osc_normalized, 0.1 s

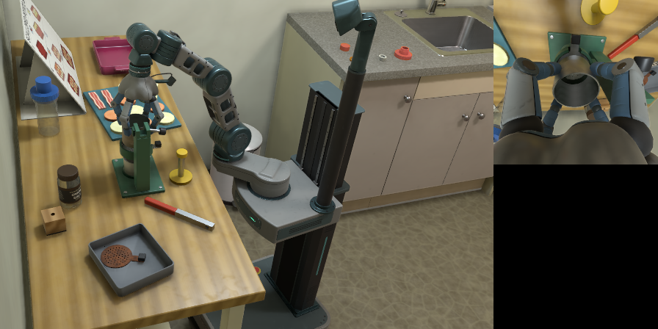R 523 -77 1247, 10 8 -99, 76 64 13, 74, tips 0 -47 157, 46 0 157, 0 47 157, -46 0 157. Base. Camera 1007 1230 2173, -45 -66 -60, -86 49 11

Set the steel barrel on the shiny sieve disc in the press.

[-0.006, -0.005, -0.019, 0.000, 0.000, 0.000, 0.26, 0.000, 0.000, 0.000, 0.000, 0.000, 0.000, 0.000, 0.000, 0.000, 0.000, 0.000, 0.000, 0.000, 0.000, 0.000]
